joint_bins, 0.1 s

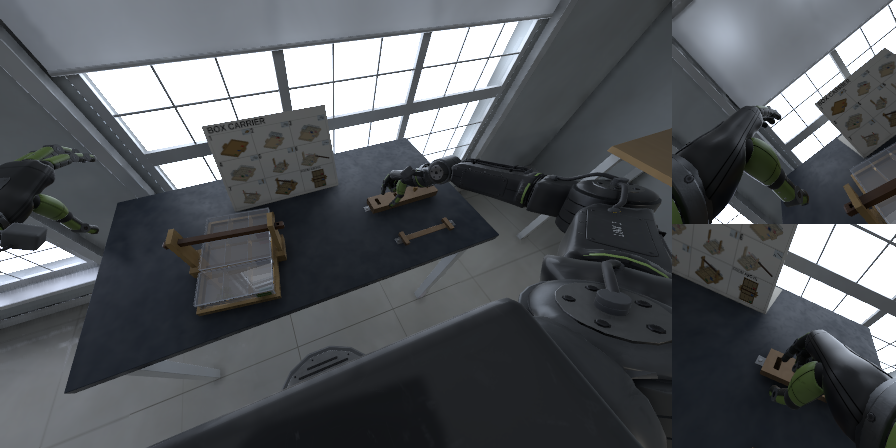R joints 57 67 -79 82 90 -29 15, 533 -373 92, -1 31 -95, 100 1 -1, 28, tips 15 17 124, 15 76 125, 6 43 74, -10 40 66, -21 39 60. L joints 55 83 -52 124 39 -34 52, 521 308 358, 56 -12 -82, -80 17 -57, 96, tips 15 20 118, 21 -114 120, 4 -114 121, -13 -115 117, -28 -112 97. Torso joints 460. Base. Camera 91 -24 660, 56 -20 -80, -34 -94 0

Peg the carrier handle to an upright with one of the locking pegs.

128 128 128 129 127 128 129 74 128 128 128 128 128 128 128 128 128 128 128 128 128 128 128 128 129 128 128 128 129 128 255 128 128 128 128 128 128 128 128 128 128 128 128 128 128 128 128 134 108 128
